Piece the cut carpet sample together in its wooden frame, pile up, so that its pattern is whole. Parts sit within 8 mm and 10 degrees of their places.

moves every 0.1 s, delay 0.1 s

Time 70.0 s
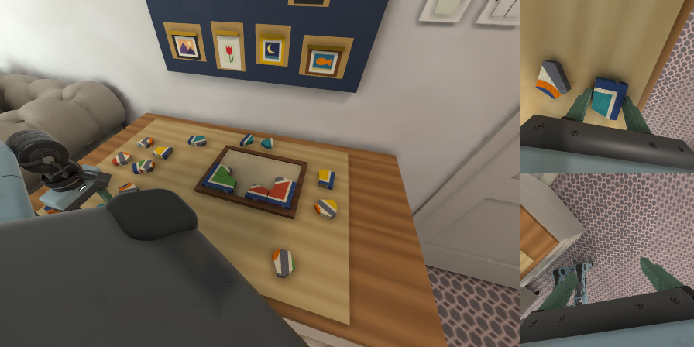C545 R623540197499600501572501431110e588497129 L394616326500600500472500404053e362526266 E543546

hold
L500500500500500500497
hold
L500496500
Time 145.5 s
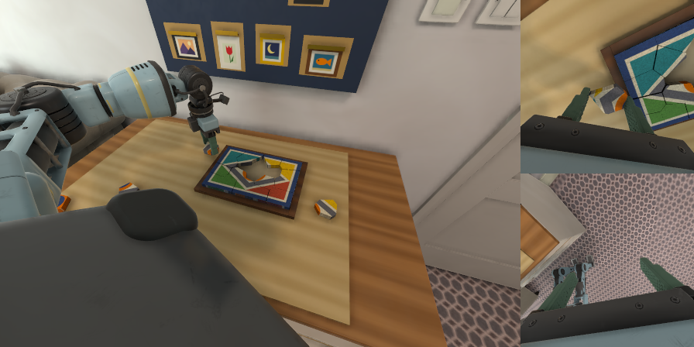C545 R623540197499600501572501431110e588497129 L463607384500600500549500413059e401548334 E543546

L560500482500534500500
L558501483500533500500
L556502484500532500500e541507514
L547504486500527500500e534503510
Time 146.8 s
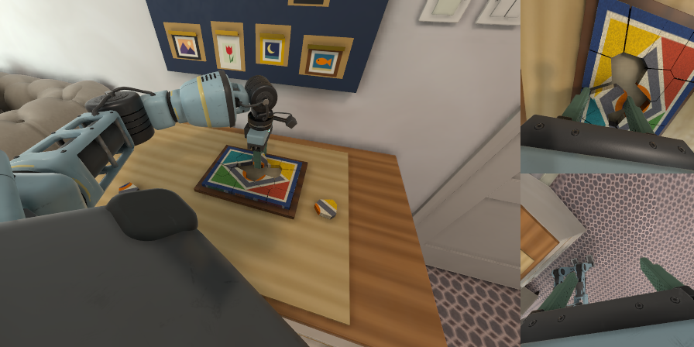C545 R623539197499600501572501431110e588497129 L502609371500600500473500404059e430554344 E543546

L499506500
L500504501
L500502504
L500501506
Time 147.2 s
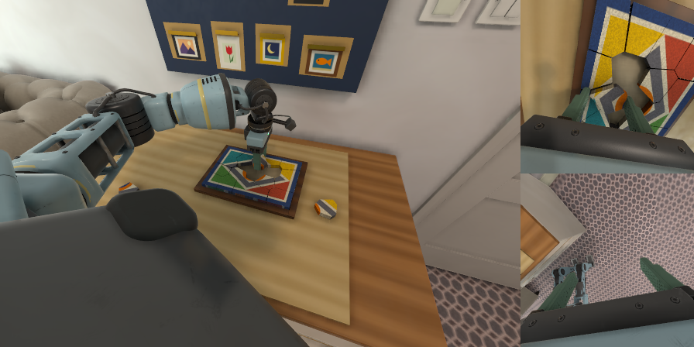C545 R623539197499600501572501431110e588497129 L502611372500600500472500404059e430555344 E543546

L500501505
hold
hold
hold
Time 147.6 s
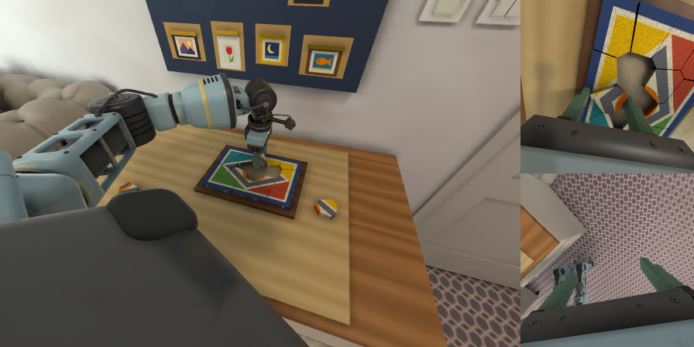C545 R623539197499600501572501431110e588497129 L502611374500600500472500404059e430555344 E543546

L500500500500500500505
hold
hold
hold
L500495500
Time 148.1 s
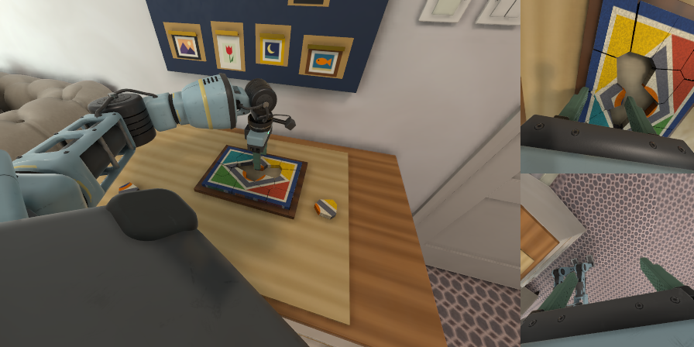C545 R623539197499600501572501431110e588497129 L502611374500600500472500404064e430555344 E543546

L500487500
L496483499500500500497
L489488497500501500500
L477494493500502500497
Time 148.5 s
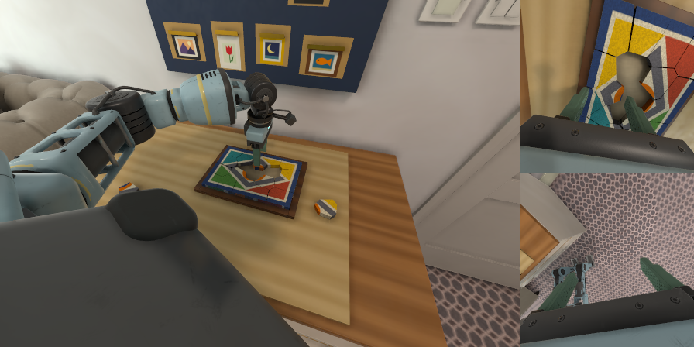C545 R623540197499600501572501431110e588497129 L501606373500600500472500404061e428553344 E543546

L464498490500503500500
L453500487500504500497
L445501484500505500500
L441500482500505500500
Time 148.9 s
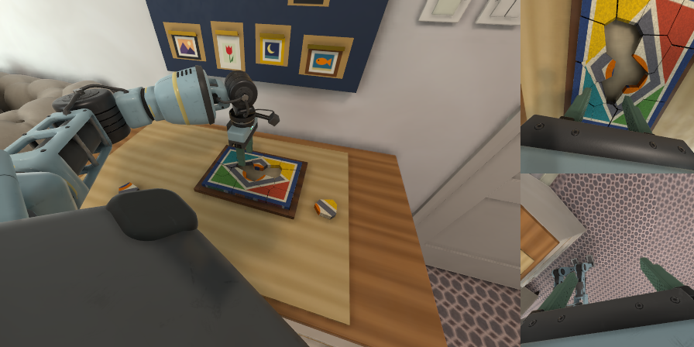C545 R623540197499600501572501431110e588497129 L487606370500600501468500405055e415551341 E543546

L440500483499505500500
L440500483499505500500
L439501483500505501500
L440500482500505501500
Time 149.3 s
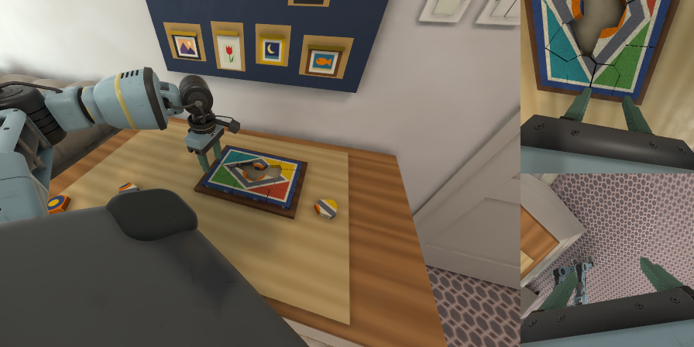C545 R623539197499600501572501431110e588497129 L461606363500600500460500408055e392545328 E543546

L441500482499505500500e462479456
L440500483499505500500
L440501483500505500500
L441502483500505500500
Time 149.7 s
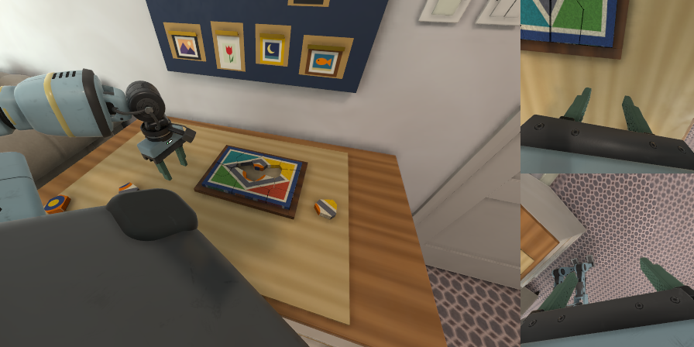C545 R623540197499600501572501431110e588497129 L435605355500600500454500411055e375535309 E543546

L442502483500505500500e481485453
L447504485500505501500e487490461
L458506488500504501500e492493471
L471507492e495495481
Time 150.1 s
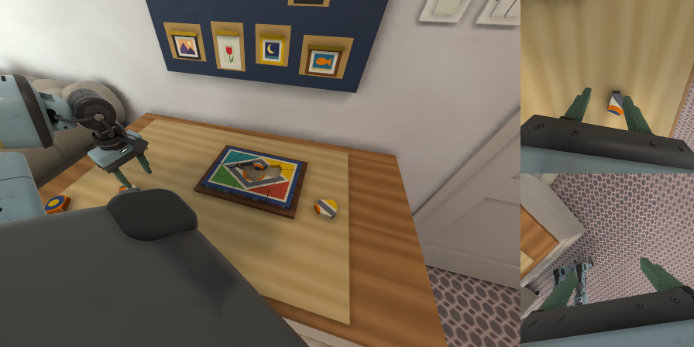C545 R623540197499600501572501431110e588497129 L411606348500600501447501415055e366528289 E543546

L483505495499501500500
L492503498
hold
L499500500
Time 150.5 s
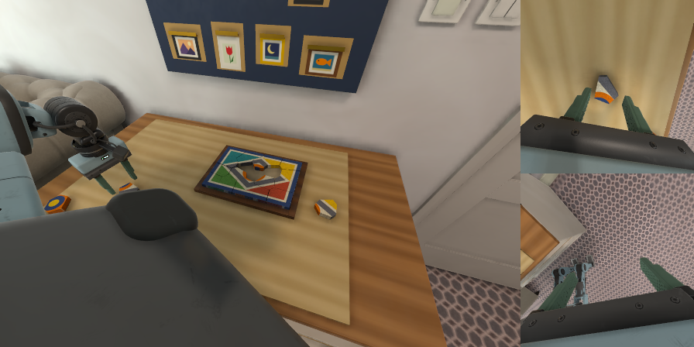C545 R623540197499600501572501431110e588497129 L402609346500600500445500416055e365526284 E543546

L500500500
hold
L500504500
L500512501
L500517501500501500497
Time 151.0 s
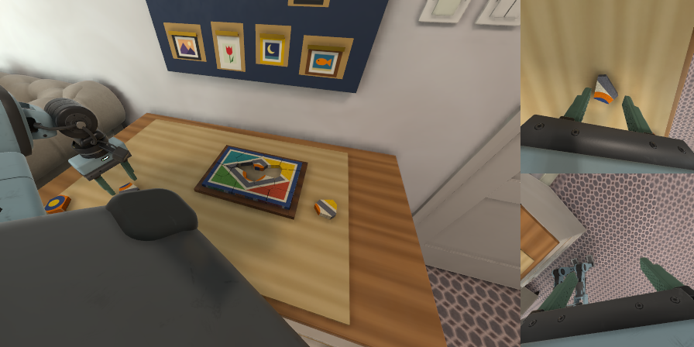C545 R623540197499600501572501431110e588497129 L402610346500600500445500416055e365526284 E543546

L500517500
L500511500
L500505500
L500501500501499500497
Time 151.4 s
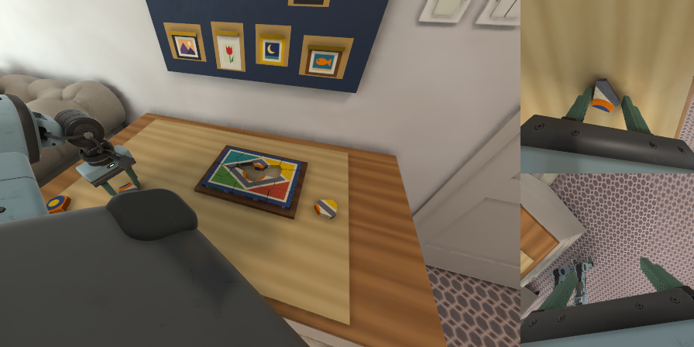C545 R623540197499600501572501431110e588497129 L402616346500600500444500417052e366527287 E543546

L500500500501500500496
L500500500500500500497
hold
L500500500500500500497
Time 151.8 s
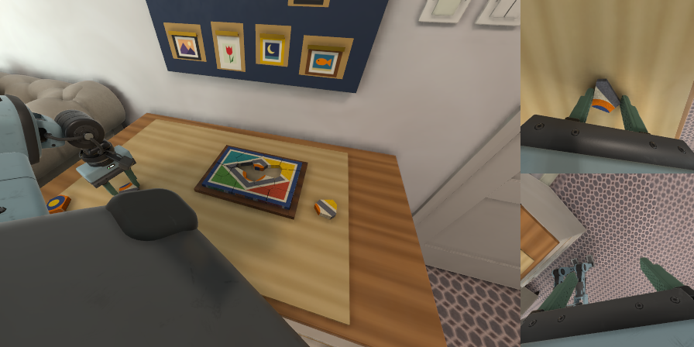C545 R623540197499600501572501431110e588497129 L402616346500600500445500417046e366527287 E543546

hold
L499496500
L500489500500500500497e499501495
L503482501500497500500e499500495
